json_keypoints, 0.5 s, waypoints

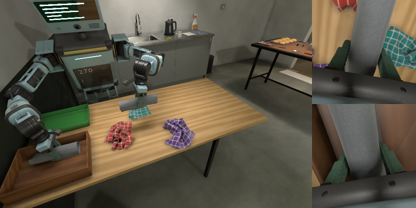R 630 -241 29, 1 20 -98, 100 0 1, 57. L 585 221 191, -1 -21 -98, -100 0 1, 49. Base. Camera 1277 91 681, -76 26 -59, 35 94 -4
{"right": {"points": [628.7, -265.1, 146.4, 591.5, -241.1, 28.4, 668.2, -241.1, 29.2]}, "left": {"points": [586.1, 247.2, 308.0, 550.4, 221.5, 191.1, 619.4, 221.5, 190.4]}, "base": [0.0, 0.0, 0.000]}

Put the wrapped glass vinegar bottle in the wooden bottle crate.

{"right": {"points": [629.8, -266.2, 146.2, 584.0, -242.2, 28.4, 677.1, -242.0, 29.0]}, "left": {"points": [586.2, 244.8, 309.4, 555.4, 219.4, 192.5, 614.6, 219.3, 191.9]}}
